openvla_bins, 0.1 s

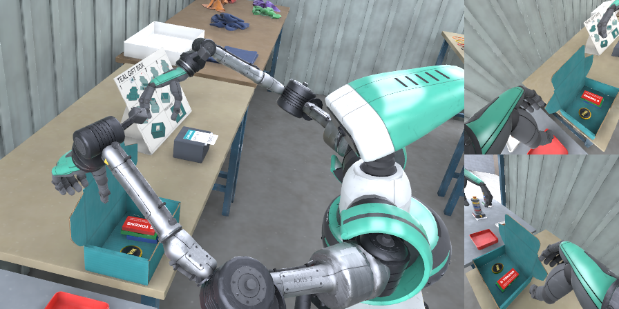R -193 -108 1270, -10 99 12, -96 -6 -28, 52, tips 15 13 124, 21 80 125, 4 81 125, -12 81 121, -27 83 109. L -281 72 940, 4 75 66, 80 37 -47, 51, tips 15 -14 124, 21 -80 125, 4 -80 125, -12 -81 122, -27 -83 109. Base. Camera 1683, 12 -86 -50

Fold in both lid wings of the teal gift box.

121 131 130 127 139 133 138 128 128 128 128 128 128 128 128 128 128 128 128 128 128 128 124 130 133 133 116 120 138 128 128 128 128 128 128 128 128 128 128 128 128 128 128 128 128 128 128
